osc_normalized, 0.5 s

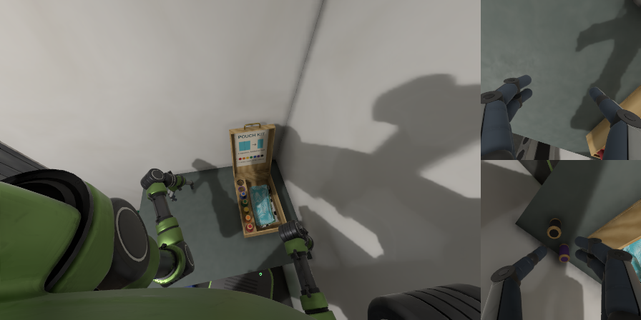R 305 -232 104, 18 -8 -98, 30 95 -2, 42, tips 0 -30 146, 12 29 146, -12 30 147. L 406 406 167, 0 0 -100, 73 -68 0, 89, tips 0 53 146, 12 -53 147, -12 -52 147. Base. Camera 103 16 1016, 56 12 -82, 22 -98 0

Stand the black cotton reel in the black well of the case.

[-0.012, -0.042, -0.284, -0.013, 0.013, 0.008, 0.33, 0.000, 0.000, 0.000, 0.000, 0.000, 0.000, 0.000, 0.000, 0.000, 0.000, 0.000, 0.000, 0.000, 0.000, 0.000, -0.42, 0.000, 0.000, 0.000, 0.000, 0.000, 0.000, 0.000, 0.000, 0.000, 0.000, 0.000, 0.000]
